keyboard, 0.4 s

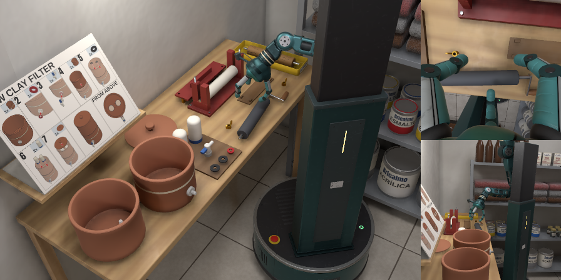R 84 1134 1476, -29 95 13, 83 19 53, 88, tips 0 -52 152, 46 26 152, -45 26 153. Base. Camera 2021, -4 68 73, 100 6 0

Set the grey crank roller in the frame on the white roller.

> d38 f15 s45 k3 q2 l10 x1
